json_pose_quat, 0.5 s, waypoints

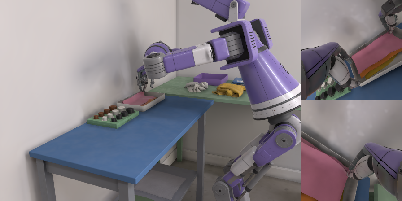R 690 -110 59, 0 0 -100, 100 8 0, 0, tips 15 38 125, 16 55 125, 7 43 74, -10 40 66. L 544 87 143, 0 0 -100, -100 -8 0, 33, tips 15 -13 124, 15 -80 125, 7 -43 74, -10 -40 66. Base. Camera -249 1374 484, 49 -83 -27, -86 -50 -2
{"right": {"position": [0.690, -0.110, 0.059], "rotation": [0.000, -0.680, -0.733, 0.001], "gripper": 0.000, "thumb": [0.015, 0.038, 0.125], "index": [0.016, 0.055, 0.125], "middle": [0.007, 0.043, 0.074], "ring": [-0.010, 0.040, 0.066]}, "left": {"position": [0.544, 0.087, 0.143], "rotation": [0.000, -0.734, 0.679, -0.003], "gripper": 0.033, "thumb": [0.015, -0.013, 0.124], "index": [0.015, -0.080, 0.125], "middle": [0.007, -0.043, 0.074], "ring": [-0.010, -0.040, 0.066]}, "base": [0.000, 0.000, 0.000]}

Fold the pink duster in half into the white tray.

{"right": {"position": [0.690, -0.110, 0.048], "thumb": [0.015, 0.039, 0.124], "middle": [0.006, 0.043, 0.074]}, "left": {"position": [0.524, 0.086, 0.147], "rotation": [-0.001, -0.734, 0.680, -0.001], "gripper": 0.034, "thumb": [0.015, -0.014, 0.124]}}
